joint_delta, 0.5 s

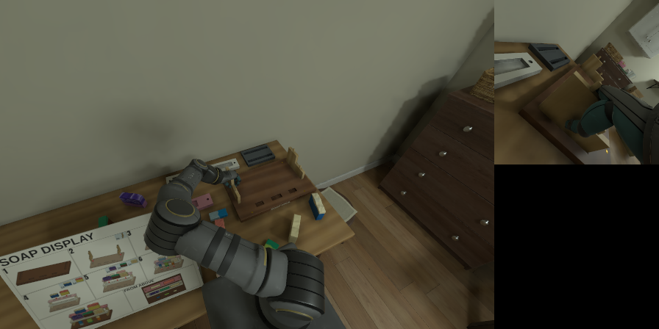R joints -53 69 -56 91 12 50 99, 508 -30 34, 2 -12 -99, 0 -99 12, 7, tips 12 28 104, 20 47 105, 5 48 105. Torso joints 584. Base. Camera 11 127 735, 61 -28 -74, -41 -91 0

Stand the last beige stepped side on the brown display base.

R499511505502505489511493t503519493i497489495m500490495 B500500500
